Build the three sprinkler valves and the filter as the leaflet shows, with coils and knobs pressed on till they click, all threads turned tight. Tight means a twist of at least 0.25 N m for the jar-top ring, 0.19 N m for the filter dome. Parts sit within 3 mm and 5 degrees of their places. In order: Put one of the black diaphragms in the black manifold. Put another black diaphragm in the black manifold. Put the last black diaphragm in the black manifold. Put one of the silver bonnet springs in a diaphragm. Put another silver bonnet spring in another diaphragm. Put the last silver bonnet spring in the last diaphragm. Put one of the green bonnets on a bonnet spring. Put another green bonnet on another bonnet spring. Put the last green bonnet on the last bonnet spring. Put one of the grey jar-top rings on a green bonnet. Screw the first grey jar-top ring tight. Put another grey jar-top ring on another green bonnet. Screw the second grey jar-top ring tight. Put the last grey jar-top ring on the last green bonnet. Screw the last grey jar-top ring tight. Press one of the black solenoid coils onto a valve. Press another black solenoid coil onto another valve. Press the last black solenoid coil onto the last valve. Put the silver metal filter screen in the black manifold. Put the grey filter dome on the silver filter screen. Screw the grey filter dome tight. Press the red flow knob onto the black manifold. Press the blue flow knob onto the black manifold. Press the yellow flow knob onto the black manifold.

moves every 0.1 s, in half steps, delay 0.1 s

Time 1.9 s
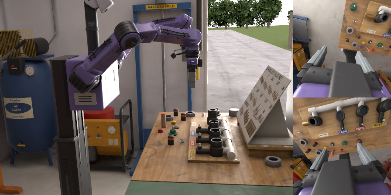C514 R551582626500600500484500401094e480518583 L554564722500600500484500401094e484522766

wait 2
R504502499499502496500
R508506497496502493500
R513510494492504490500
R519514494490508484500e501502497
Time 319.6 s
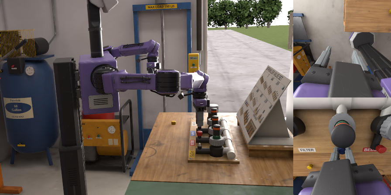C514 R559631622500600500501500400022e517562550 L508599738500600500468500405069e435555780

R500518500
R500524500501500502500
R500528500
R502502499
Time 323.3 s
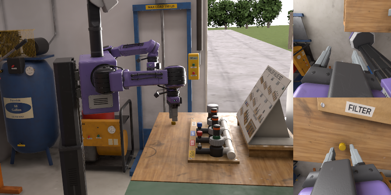C514 R531638671500600500518500402048e527565589 L508599738500600500468500405069e435555780

R500518500
R500526500
R500526500
R499522498
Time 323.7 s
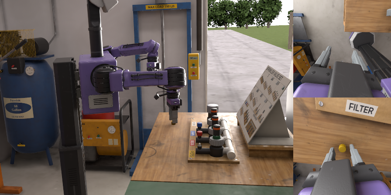C514 R531641671500600500518500402048e527566589 L508599738500600500468500405069e435555780

R499516498
hold
hold
hold
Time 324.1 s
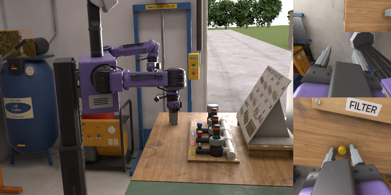C514 R531644671500600500518500402048e527567590 L508599738500600500468500405069e435555780

R502500499500500500460
R502500499500500500460
R500500500500500500463
hold
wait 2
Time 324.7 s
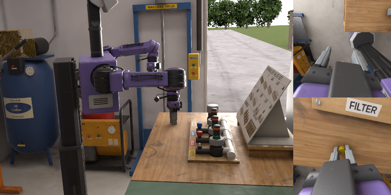C514 R531644671500600500518500402022e527567590 L508599738500600500468500405069e435555780

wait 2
R501486497e501496496
R503470490e502486487
R505458466500502500500e500480464
R510456437500506500500e498474433
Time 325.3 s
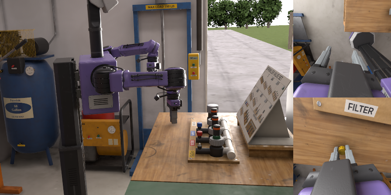C514 R532641670500600500518500402022e527566589 L508599738500600500468500405069e435555780

R514460406500510500500e492472410
R516464387498512501500e484472393
R518468375498512501500e475480384
R520470375498510501500e466482383
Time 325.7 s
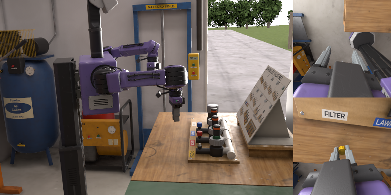C514 R534634654501600501513501401022e526562574 L508599738500600500468500405069e435556780

R518476373498510501500e457486386
R518478373498512501500e447490389
R520480373499512503500e439496390
R520482373499512503500e433500396
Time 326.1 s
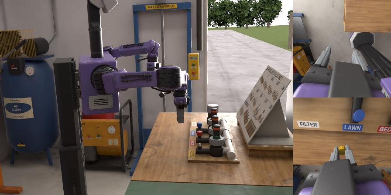C514 R538629631501600501506501400022e518559553 L508599738500600500468500405069e435556780

R519484371498512501500e427502405
R519488371498512501500e424510414
R521488370498512501500e421512424
R519490371498512501500e420516432
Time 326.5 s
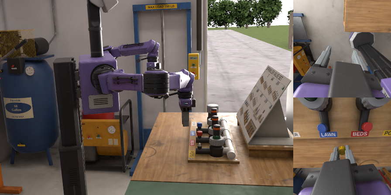C514 R541626609500600501499501400022e506560535 L508599738500600499468500405069e435555780

R521494370498512501500
R521496370498510501500
R521500370498510501500
R520502373498512501500
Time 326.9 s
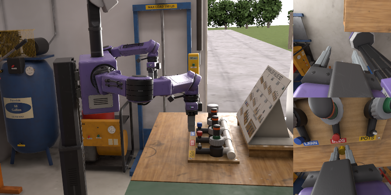C514 R545625586500600501492501400022e491562524 L508599738500600499468500405069e435555780

R517506384498512501500
R514506400500510500500
R511508422
R508508444498504501500
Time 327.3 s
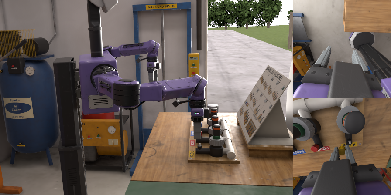C514 R548626566500600501486501401022e480565518 L508599738500600500468500405069e435555780

R506506468
hold
hold
hold
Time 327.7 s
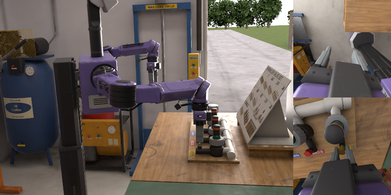C514 R549627560500600500484500401022e477565517 L508599738500600500468500405069e435555780

hold
R500502500
R500506500
R500510500
R500512500501502497500
R498512501
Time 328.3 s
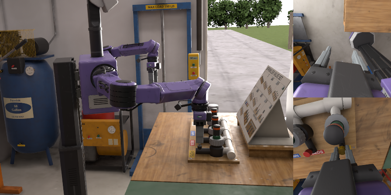C514 R549628560499600500484500401022e477565517 L508599738500600500468500405069e435555780

R498514501
R500514500500500500500
R500514500
R500514500
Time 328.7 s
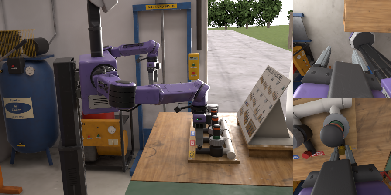C514 R549630560501600500484500401022e477566517 L508599738500600500468500405069e435555780

R500514500
R500514500
R500518500
R500524500
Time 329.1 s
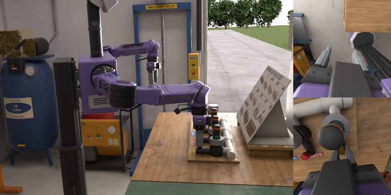C514 R549631560501600500484500401022e477566517 L507599738500600500468500405069e435555780

R500526500
R502502499
hold
hold
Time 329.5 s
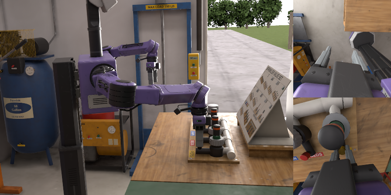C514 R549631560501600500484500401022e477566518 L507599738500600499468500405069e435555780

hold
hold
hold
R500498500
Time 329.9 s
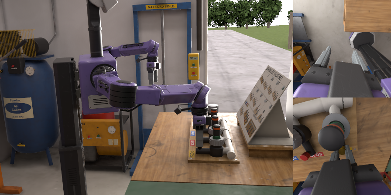C514 R549631560500600500484500401022e477566518 L507599738500600500468500405069e435555780

R500494500
hold
hold
hold
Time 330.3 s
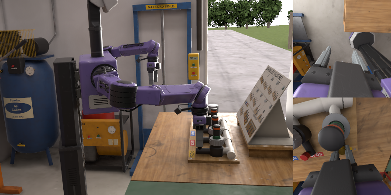C514 R549631560500600500484500401022e477566517 L508599738500600500468500405069e435555780

R500498500500500500512
hold
R498490501
R498474501500500500535
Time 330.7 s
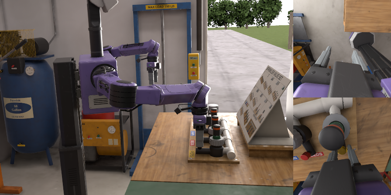C514 R549631560500600500484500401034e477566517 L508599738500600500468500405069e435555780

R496444506
R492422513
R484404529
R479398539
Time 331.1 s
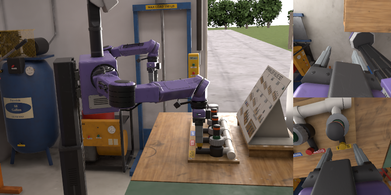C514 R548623561501600500484500401069e476565517 L508599738500600500468500405069e435555780

R473398551
R471402558
R468408566
R464418567
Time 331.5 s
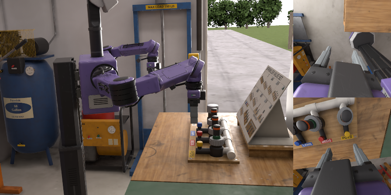C514 R544605569501600500484501401069e478562518 L508599738500600500468500405069e435555780

R465432565
R470448559
R476468546
R482482534
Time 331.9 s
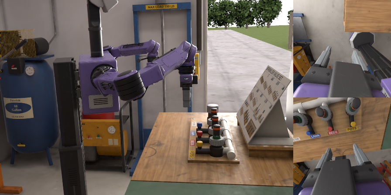C514 R538592581501600500484500401069e483558520 L508599738500600500468500405069e435555780

R489494518
hold
hold
R500500500
